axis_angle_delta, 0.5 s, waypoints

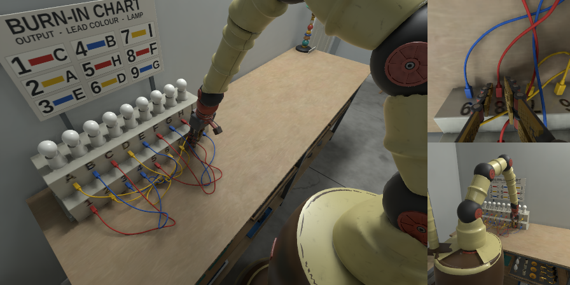R 616 -295 45, 30 -9 -95, 30 95 0, 24. Base. Camera 279 290 688, 28 -66 -70, -91 -41 2

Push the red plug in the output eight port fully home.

position: -4.6 0.2 1.9; rotation: 0.38 -0.77 0.51 0.3; gripper: 2.4
base: 0.0 0.0 0.0
